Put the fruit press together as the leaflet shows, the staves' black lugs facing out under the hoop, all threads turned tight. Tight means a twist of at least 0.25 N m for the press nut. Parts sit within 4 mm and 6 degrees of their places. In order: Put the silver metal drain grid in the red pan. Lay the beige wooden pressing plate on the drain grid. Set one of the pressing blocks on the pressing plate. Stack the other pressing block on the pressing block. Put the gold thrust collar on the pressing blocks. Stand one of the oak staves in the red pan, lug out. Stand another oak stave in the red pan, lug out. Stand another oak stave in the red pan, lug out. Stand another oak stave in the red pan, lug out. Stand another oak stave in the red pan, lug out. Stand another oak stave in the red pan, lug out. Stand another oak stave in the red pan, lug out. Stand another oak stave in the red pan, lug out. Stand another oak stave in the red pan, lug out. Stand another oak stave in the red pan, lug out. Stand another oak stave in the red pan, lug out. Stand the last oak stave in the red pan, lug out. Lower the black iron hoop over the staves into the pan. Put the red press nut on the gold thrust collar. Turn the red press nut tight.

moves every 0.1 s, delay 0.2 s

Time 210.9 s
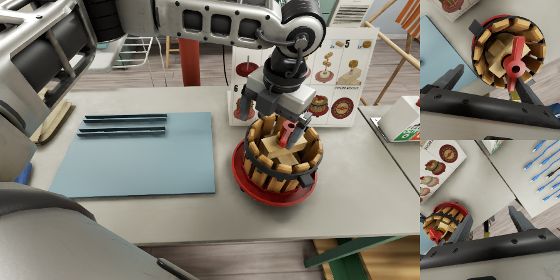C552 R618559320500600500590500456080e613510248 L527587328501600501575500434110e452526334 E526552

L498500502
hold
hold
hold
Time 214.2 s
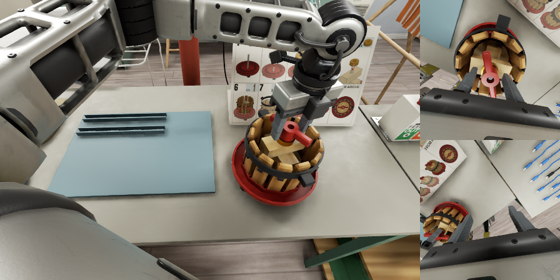C552 R618557320500600500590500456080e612509248 L544587325500600500595500531056e472526331 E526552

L501499500500517500500
L500499500500516500500
L500500500500510500500
hold
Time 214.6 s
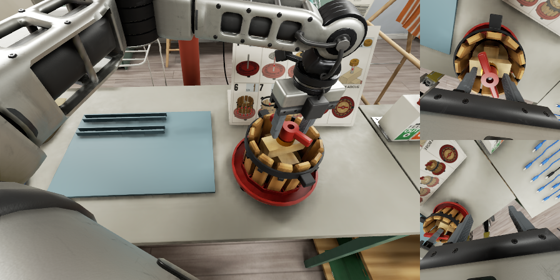C552 R618558320500600500590500456080e612509248 L544587325500600500599500511056e472526331 E526552

hold
L500500500500500500460
L500500500500500500460
L500500500500500500460
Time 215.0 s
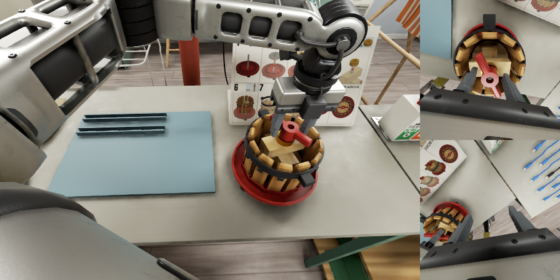C552 R618557320500600500590500456080e612509248 L544587325500600500600500505055e472526331 E526552

hold
hold
L500500500500505500500
L500500500500510500500
L500500500500512500500
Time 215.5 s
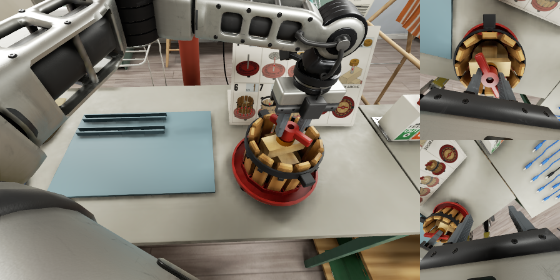C552 R618557320500600500590500456080e612509248 L544587325500600500600500503033e472526331 E526552

L500499500500512500500
L500499500500512500500
L500499500500512500500
L500499500500512500500
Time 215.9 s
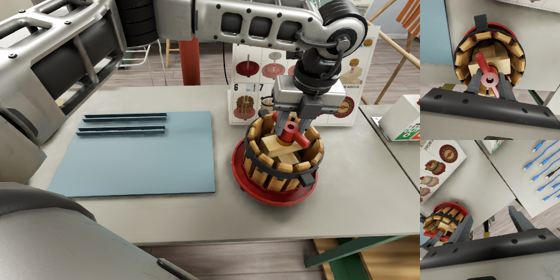C552 R618558320500600500590500456080e612509248 L544587325500600500599500485033e472527331 E526552

L500499500500512500500
L500499500500512500500
L500499500500512500500
L500499500500512500500
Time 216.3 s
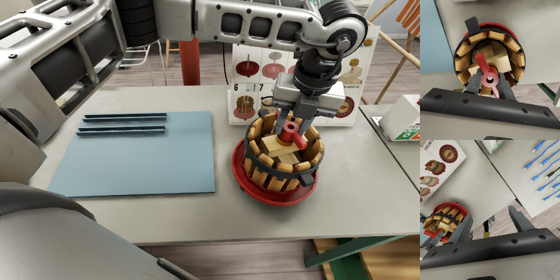C552 R618557320500600500590500456080e612509248 L544587325500600500595500467033e472527331 E526552

L500499500500512500500
L500499500500512500500
L500499500500512500500
L500499500500512500500
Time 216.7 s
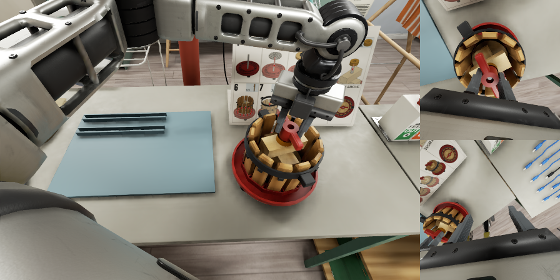C552 R618557320500600500590500456080e612509248 L544587325500600500587500451033e472527331 E526552

L500499500500512500500
L500499500500512500500
L500499500500512500500
L500499500500512500500
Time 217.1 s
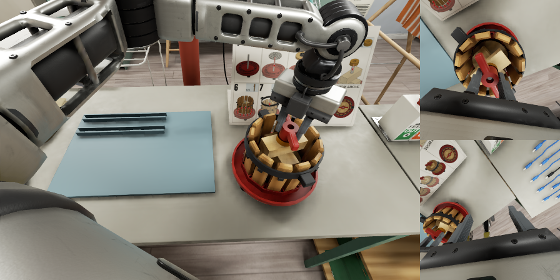C552 R618558320500600500590500456080e612509248 L544587325500600500577500436033e472527331 E526552

L500499500500512500500
L500499500500512500500
L500499501500512500500
L500499501500511500500
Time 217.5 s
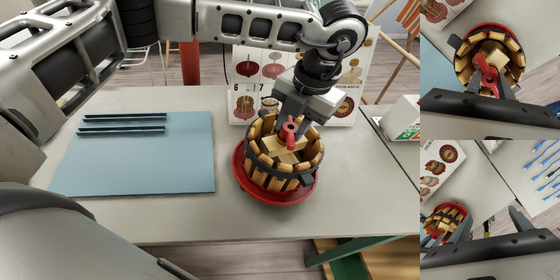C552 R618557320500600500590500456080e612509248 L544587325500600500566500424033e472527331 E526552

L500500500500497500500
hold
hold
hold
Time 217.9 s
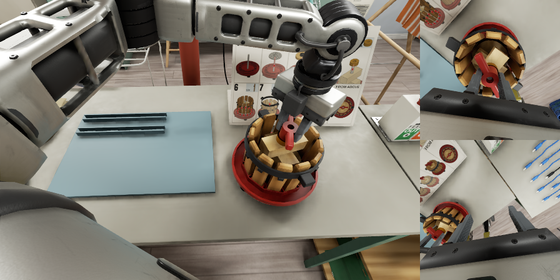C552 R618558320500600500590500456080e612509248 L544587325500600500564500423033e472527331 E526552

hold
L500500500500500500523
hold
hold
hold
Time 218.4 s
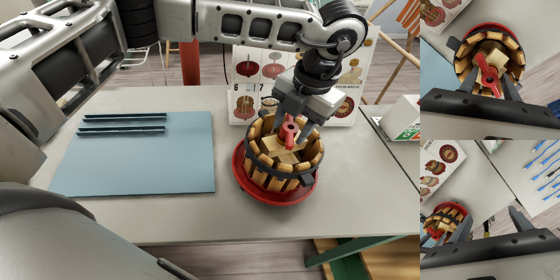C552 R618558320500600500590500456080e612509248 L544587325500600500564500423056e472527331 E526552

L500496500
L500485500
L499473499
L495461498
L488457497500500500524
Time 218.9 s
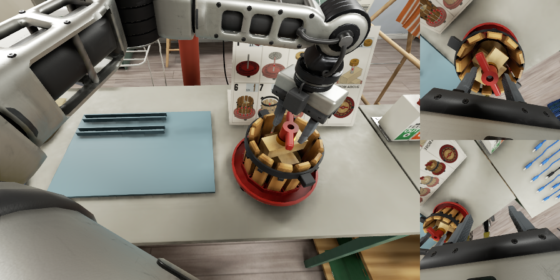C552 R618558320500600500590500456080e612509248 L544583325500600500564500423056e472524331 E526552

L475463493
L463474488
L456484486
L452492485
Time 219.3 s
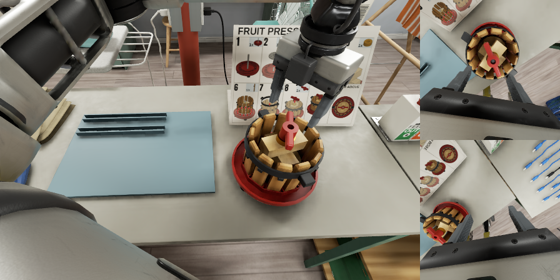C552 R618558320500600500590500456080e612509248 L536566323500600500564500423080e463517332 E526552

L451495485
L451496485
L452496485
L455496486
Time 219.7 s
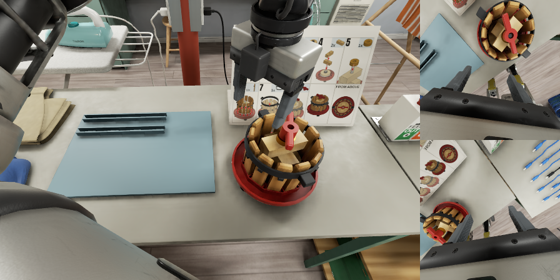C552 R618558320500600500590500456080e612509248 L516562317500600500564500423080e444516333 E526552

L463497488
L475498492
L488499496
hold
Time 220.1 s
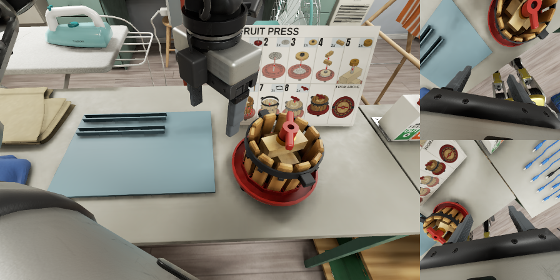C552 R618557320500600500590500456080e612509248 L499561311501600500564500423080e429517330 E526552

hold
hold
hold
hold
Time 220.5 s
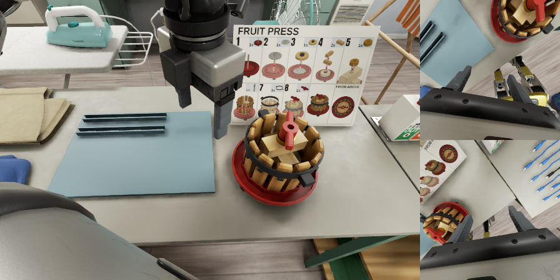C552 R618558320500600500590500456080e612509248 L497561311500600500564500423080e428517329 E526552

hold
hold
hold
hold
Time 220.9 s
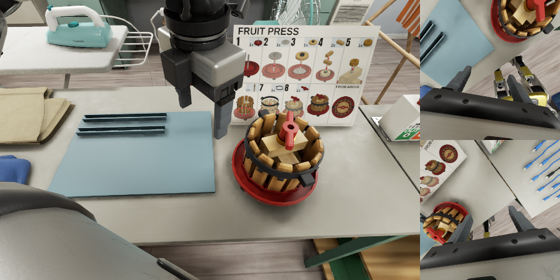C552 R618557320500600500590500456080e612509248 L497561311500600500564500423080e428517330 E526552

hold
hold
hold
hold
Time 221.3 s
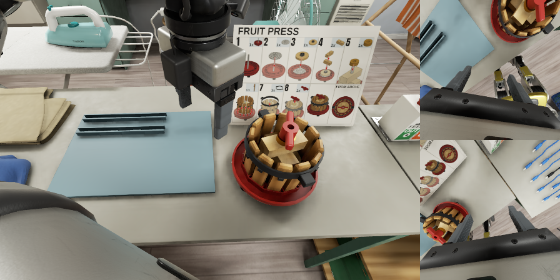C552 R618557320500600500590500456080e612509248 L497561311500600500564500423080e428517330 E526552

done
